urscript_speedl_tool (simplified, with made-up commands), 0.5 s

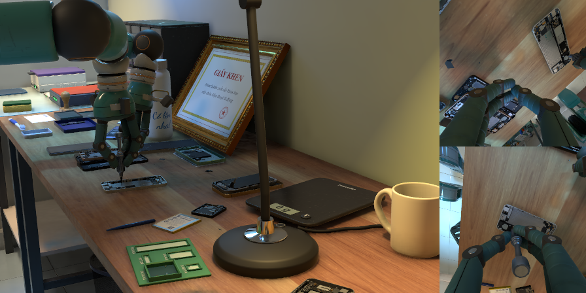R -217 329 1202, 0 100 0, 71 0 70, 3, tips 0 -10 145, 12 9 146, -12 13 145. L -214 337 1347, -20 95 -23, -33 -29 -90, 0, tips 0 6 145, 12 -4 146, -12 -3 146. Base. Camera 391, -1 25 97, 100 2 0

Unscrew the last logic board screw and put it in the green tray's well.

right: speedl(in_tool([0.000, 0.000, 0.005, 0.00, 0.00, 0.00]), a=5)
right: rq_move(255)
right: set_thumb([0.000, 0.000, 0.000])
right: set_index([0.000, 0.000, 0.000])
right: set_middle([0.000, 0.000, 0.000])
left: speedl(in_tool([0.000, 0.000, 0.000, 0.00, 0.00, 0.00]), a=5)
left: rq_move(255)
left: set_thumb([0.000, 0.000, 0.000])
left: set_index([0.000, 0.000, 0.000])
left: set_middle([0.000, 0.000, 0.000])
set_base([0.000, 0.000, 0.000])
